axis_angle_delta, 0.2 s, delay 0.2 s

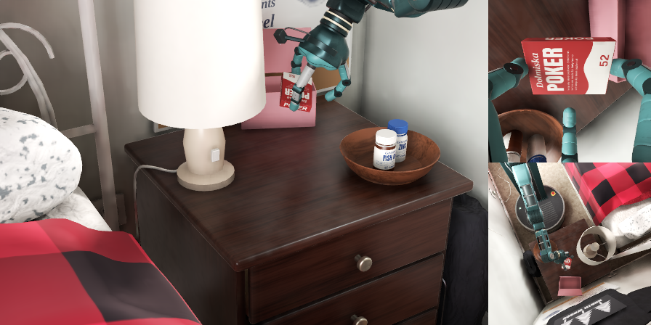R 667 -20 655, 39 3 -92, 44 -89 16, 89, tips 0 -59 153, 50 29 152, -36 21 152. Camera -506 783 1248, 77 -42 -47, -49 -87 -2

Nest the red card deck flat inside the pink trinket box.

position: 2.6 0.3 0.5; rotation: 0.27 0.03 -0.96 34.2; gripper: 7.5; thumb: 0.0 1.1 0.0; index: -1.2 -1.1 -0.1; middle: 0.0 0.0 0.0
